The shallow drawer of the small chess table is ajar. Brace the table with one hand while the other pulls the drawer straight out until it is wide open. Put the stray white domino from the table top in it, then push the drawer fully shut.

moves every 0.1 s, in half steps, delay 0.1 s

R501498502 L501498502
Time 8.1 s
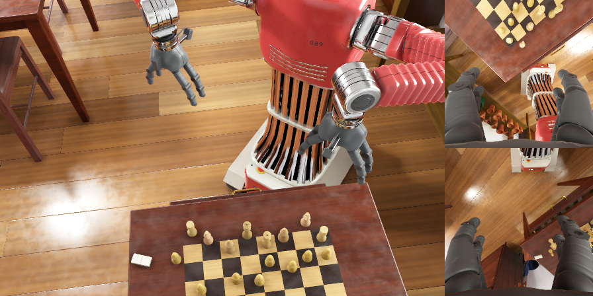C555 R458703442500600500583500444126t518426647i518574647m482574647r482426647e431656518 L553703380500600500417500556126t518574647i518426647m482426647r482574647e631658401

R501502502e493518494 L501502502e499514494
R500514500e482552484 L500514500e496544482
R499530498e474582476 L499530498e494572472
R499544498502500499500e473598473 L499544498502500499500e493590468
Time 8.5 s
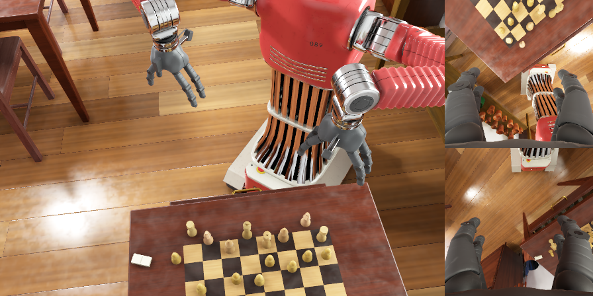C555 R458706442500600500583500444126t518426647i518574647m482574647r482426647e428666516 L553706380500600500417500556126t518574647i518426647m482426647r482574647e631666398

R500550500e475600474 L500550500e494592470
R501552502e478596475 L501552502e493590473
R501548502e481586478 L503548501e491584475
R500544500e485576480 L500542500e491574480
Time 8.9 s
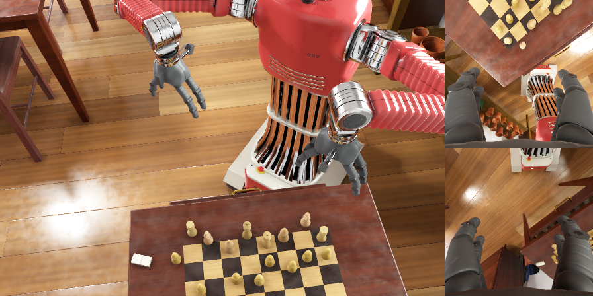C555 R458718441501600501583500444126t518426647i518574647m482574647r482426647e423685511 L553718380501600501417500556126t518574647i518426647m482426647r482574647e629685392

R501540502e487574480 L501540502e491572480
R501542502e487574480 L502542504e491570480
R503534501e490560482 L501534502e491558484
R503534501e489562481 L501534502e491560484
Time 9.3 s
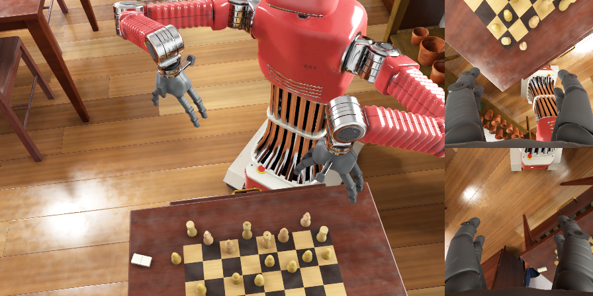C555 R457727441501600501583500444126t518426647i518574647m482574647r482426647e420700507 L553727380500600501417500556126t518574647i518426647m482426647r482574647e628699388

R501538502e489564481 L501538502e490566482
R501542502e488562483 L503544501e492566482
R502540504e489552490 L503540501e495556485
R504528505e491538493 L502530504e498542490
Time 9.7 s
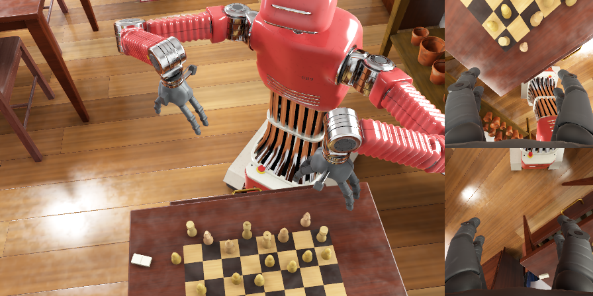C555 R457735441500600501583500444126t518426647i518574647m482574647r482426647e418712504 L553736380501600501417500556126t518574647i518426647m482426647r482574647e627712385

R504518505e491526495 L502516506498500501500e499528492
R502506504498500501500e496516495 Le498516496
R501498502
hold
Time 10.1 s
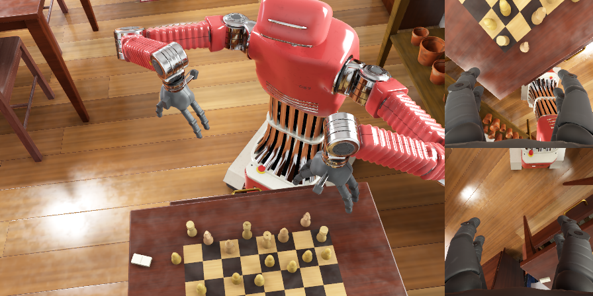C555 R458738442500600500583500444126t518426647i518574647m482574647r482426647e417715503 L553738380500600500417500556126t518574647i518426647m482426647r482574647e626715384

L502498504
hold
Rt500501500i500499500m500499500r500501500 Lt500499500i500502500m500502500r500498500
R503500501498500496500t500505500i500495500m500495500r500505500 L503500503t500495500i500505500m500505500r500495500
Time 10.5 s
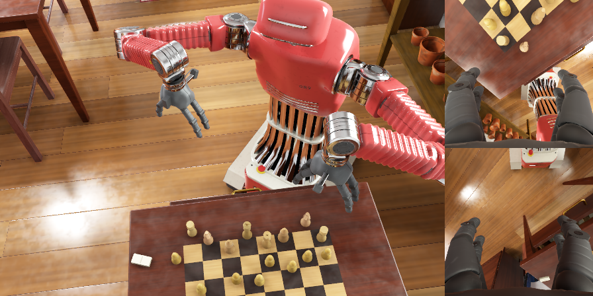C555 R458738442500600500583500444126t518426647i518574647m482574647r482426647e417715503 L553738380500600500417500556126t518574647i518426647m482426647r482574647e626715384

R506504499497500493500t500508500i500492500m500492500r500508500e495500513 L505502502500498500500t500492500i500508500m500508500r500492500e511496504
R509512496492502486500t500510500i500490500m500490500r500510500e490508522 L510504502t500490500i500510500m500510500r500490500e516492506
R515518494487502480500t500510500i500490500m500490500r500510500 L513504505500496500500t500490500i500510500m500510500r500490500e519492509
R518526490484502472500t500508500i500489500m500489500r500511500 L515508509500496500500t500492500i500511500m500511500r500489500e521498508
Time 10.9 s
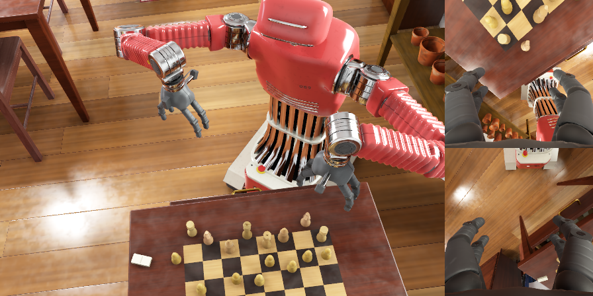C555 R460740441509599494582489444109t518437647i518562647m482562647r482438647e415718506 L555739381500600500417500555109t518563647i518438647m482438647r482562647e629714385

R519530489482500469500t500506500i500489500m500489500r500511500 L517512510500496500500t500494500i500511500m500511500r500489500e526500510
R521532489480502465500t500505500i500489500m500489500r500511500 L524514511500494500500t500495500i500511500m500511500r500489500e532498514
R524532490480502465500t500506500i500489500m500489500r500511500 L529518511500492500500t500494500i500511500m500511500r500489500
R523534488479502466500t500507500i500489500m500489500r500511500 L532520512500492500500t500493500i500511500m500511500r500489500
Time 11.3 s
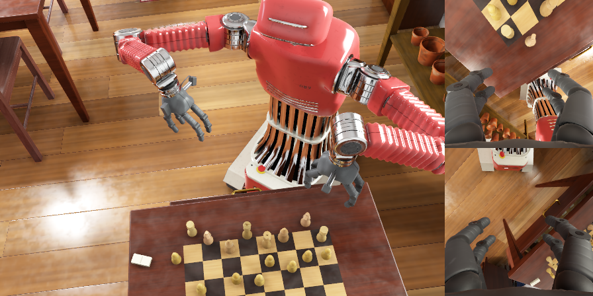C555 R465747438532593481576463446088t518445647i518550647m482550647r482450647e412728514 L560742383500600500414500551089t518555647i518451647m482451647r482550647e635714388

R525534487479502466500t500508500i500489500m500489500r500511500 L534524513500492500500t500492500i500511500m500511500r500489500
R525536487480502465500t500508500i500489500m500489500r500511500 L537524515500490500500t500492500i500510500m500510500r500490500
R527538486480502465500t500508500i500489500m500489500r500511500 L539526516500490500500t500491500i500505500m500505500r500495500
R529540485480500465500t500509500i500488500m500488500r500512500 L539526516500490500500t500491500i500504500m500504500r500496500
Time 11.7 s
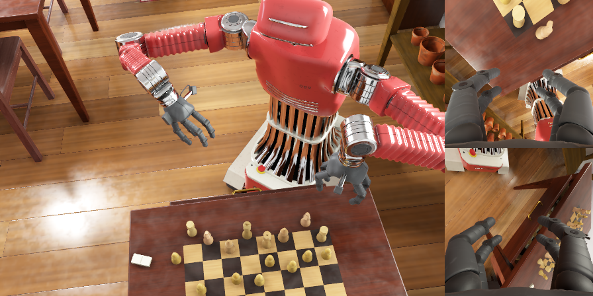C555 R471754434553579468563439452066t518455647i518537647m482537647r482463647e410740522 L567748385500600500411500546067t518545647i518462647m482462647r482538647e643718391

R530544485480500465500t500509500i500488500m500488500r500512500 L538526516500490500500t500492500
R531546482480502465500t500509500i500494500m500494500r500506500e505558537 L538528516500490500500t500495499i500513498m500513498r500487498
R535550480480502465500t500510500i500494500m500494500r500506500e508558534 L538530516500490500500t500499500i500501500m500501500r500499500
R537550480480502465500t500511500 L532528512500492500500t500498500i500501500m500501500r500499500
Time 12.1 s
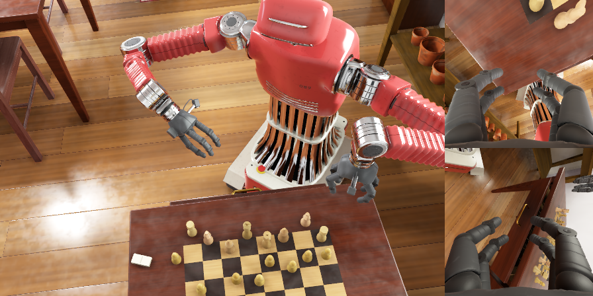C555 R478764430570558458545419462045t518466647i518527647m482527647r482473647e411752529 L574754388500600500408500539052t518537646i518469646m482469646r482531646e651722396

R541556478480502465500t500504499i500498499m500498499r500502499 L526532510t500499500i500494500m500494500r500506500
R544560476482502464500t500509498i500486496m500486496r500514496 L518532507502498499500i500497500m500497500r500503500
R548564475482502464500t500502500i500499500m500499500r500501500 L511528506
R551566471482502464500t500501500i500498500m500498500r500502500 L506524504500498500500
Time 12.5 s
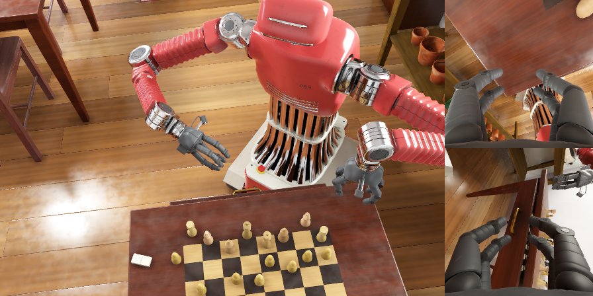C555 R487776425581533452522406473026t518476646i518518645m482518645r482482645e416768531 L578761390500600501407500537056t518536646i518464646m482464646r482536646e656726399

R552564469483500466500t500501501i500506502m500506502r500494502 L503522503
R552550464486500473500e548580475 L503518503
R549536461490500482500 L503514501
R542518462i500501500m500501500r500499500 L503510501
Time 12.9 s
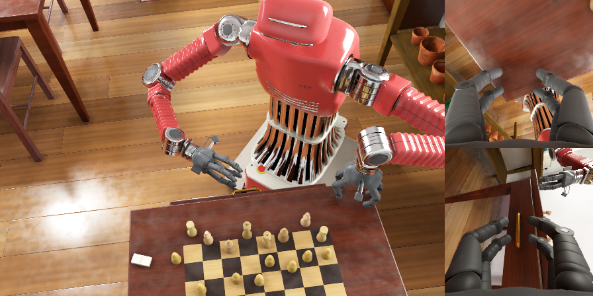C555 R497786417585512449503402482031t518476647i518523647m482523647r482477647e426785526 L579765390500600500407500537056t518536646i518464646m482464646r482536646e657727400

R539510465 L501508502
R530502469 L501506502
R524500479 L500506500
R512500488
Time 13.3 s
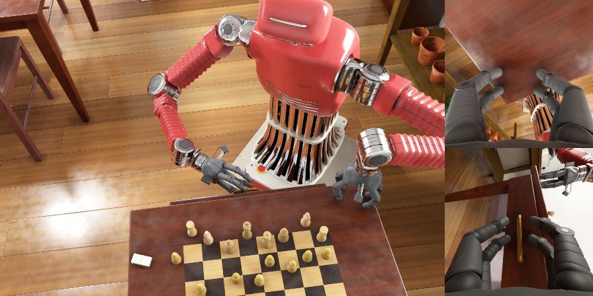C555 R504788411586511449502402483031t518477647i518523647m482523647r482477647e429788519 L579766390500600500407500537056t518536646i518464646m482464646r482536646e658728401

Lm500499500
hold
L501506502i500499501m500499501r500501501
hold
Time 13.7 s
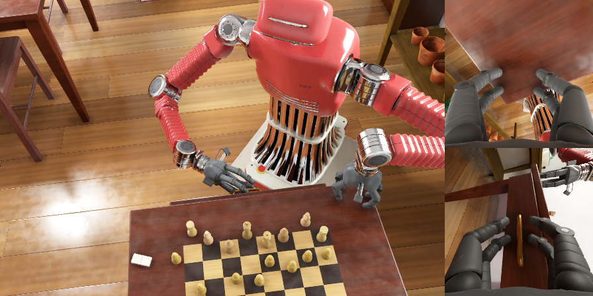C555 R504788410585511449502402482031t518477647i518523647m482523647r482477647e430788518 L579766390500600500407500537057t518536646i518464646m482464646r482536646e658728400

hold
R502496499 Lr500502501
R502494499
hold
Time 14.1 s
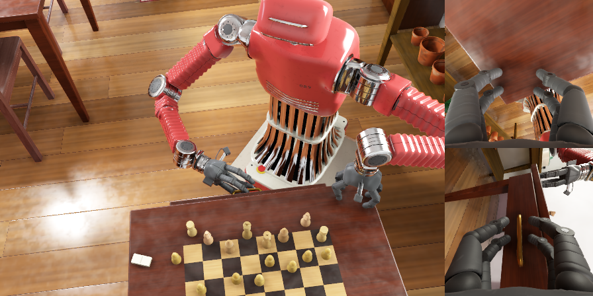C555 R504788410585511449502402482031t518477647i518523647m482523647r482477647e430788518 L579766390500600500407500537057t518536646i518464647m482464647r482536646e658728400

hold
hold
Rt500504500i500496500m500496500r500504500 L502510499r500503501
R499496503t500506500i500495500m500495500r500505500 L502512499
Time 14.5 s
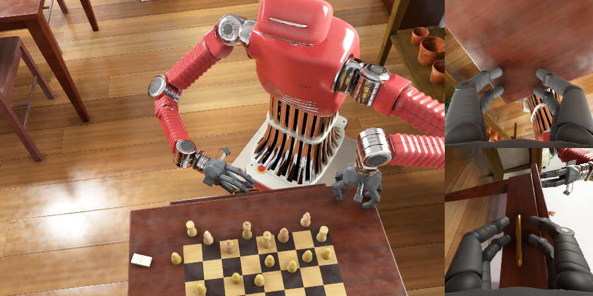C555 R504788410585511449502402482030t518477647i518523647m482523647r482477647e430788518 L579766390500600500407500537057t518536646i518464647m482464647r482536646e658728400

R498498512i500495500m500495500r500505500
R499498522t500506500i500495500m500495500r500505500
R496498541t500505500i500495500m500495500r500505500e487494541
R495498559t500505500i500495500m500495500r500505500e482490558
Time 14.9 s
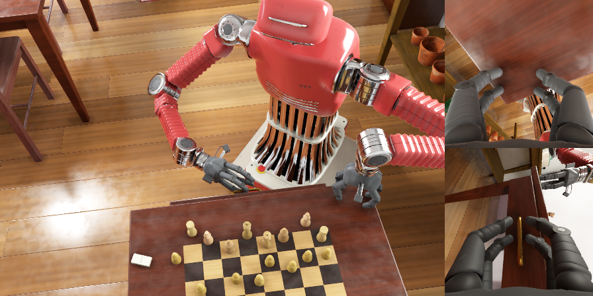C555 R504788415585511449502402482016t518485647i518517647m482517647r482483647e428788523 L579766390500600500407500537056t518536646i518464646m482464647r482536646e658728400

R492498582t500505500i500494500m500494500r500506500e480486580 Li500498500m500498500
R491498600t500505500i500494500m500494500r500506500e485482600 Li500498501
R488496612t500505500i500494500m500494500r500506500e486474613 L501512502
R489498614t500505500i500494500m500494500r500506500e492466617 Li500498501m500498501
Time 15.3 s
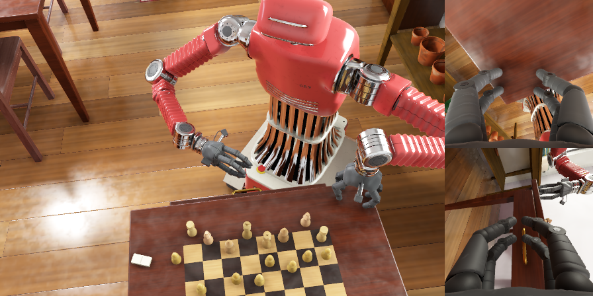C555 R501787434585511449502402482004t518491647i518510647m482510647r482490647e425783542 L579766390500600500407500537056t518536646i518464646m482464646r482536646e658728401

R489498614t500505500i500494500m500494500r500506500e495456618 Lr500503501
R490496611t500504498i500494497m500494497r500506497e499444614 Li500498501m500498501
R489498614t500515492i500478488m500478488r500522488e502432610 Lr500504502
R489498605t500520489i500472483m500473483r500527483e504422599
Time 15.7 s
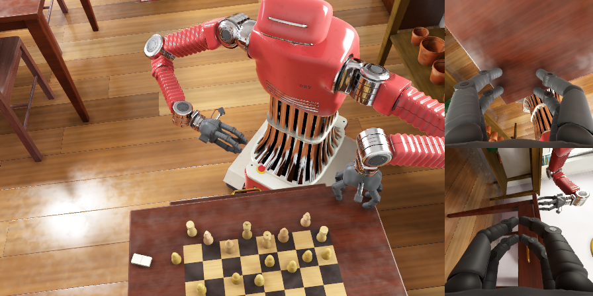C555 R499787458585511449502402482000t518495646i518506646m482506646r482494646e424772566 L579766390500600500407500537057t518536646i518464646m482464646r482536646e658728401

R492498593t500512495i500482492m500483492r500517492e501416578
R494498572t500504499i500494498m500494498r500506498e497418554 Li500498501
R494498551t500502499i500496499m500497499r500503499 Lr500505501
R497498532t500502498i500496498
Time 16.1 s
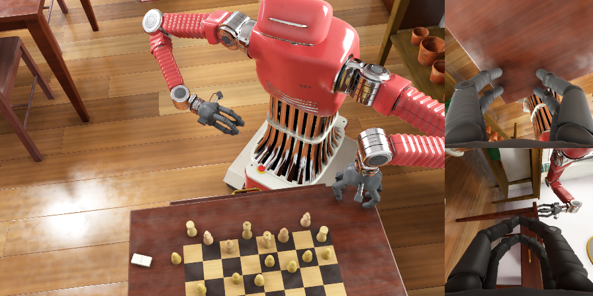C555 R497788474585511449502402482000t518495647i518506647m482506646r482494646e424755578 L579766390500600500407500537057t518536646i518464647m482464647r482535647e658728401

R498498516
Rm500496498r500504498
Ri500496498 Lr500505501
Rt500503499
